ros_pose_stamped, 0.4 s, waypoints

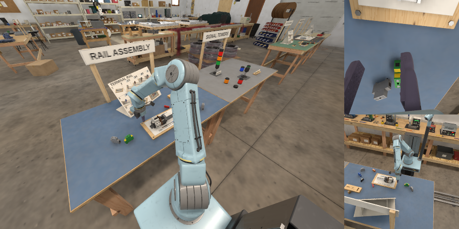R 548 -53 981, -1 -1 -100, -95 -33 1, 48. Base. Camera 5 133 1522, 58 -46 -67, -62 -78 0
pose: {position: {x: 0.5478, y: -0.0533, z: 0.9809}, orientation: {x: 0.814, y: -0.581, z: 0.000, w: 0.006}}
gripper: {position: 0.0483}
base: {forward: 0.0000, left: 0.0000, turn_left: 0.000}

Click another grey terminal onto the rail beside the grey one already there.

pose: {position: {x: 0.5728, y: 0.0954, z: 0.9569}, orientation: {x: 0.891, y: -0.454, z: -0.003, w: -0.001}}
